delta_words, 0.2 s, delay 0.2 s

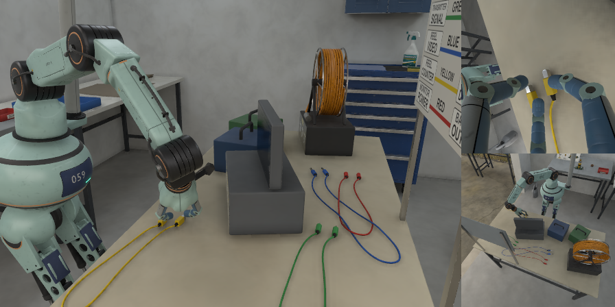R -134 449 826, -13 78 61, 17 63 -76, 32, tips 0 -24 146, 21 12 147, -21 12 147. Base. Camera 493, 0 34 94, 100 0 0

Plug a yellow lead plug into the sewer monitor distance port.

R left 1 down 22 away 2 tipaway 0 open 1t500500500i500500500m500501500
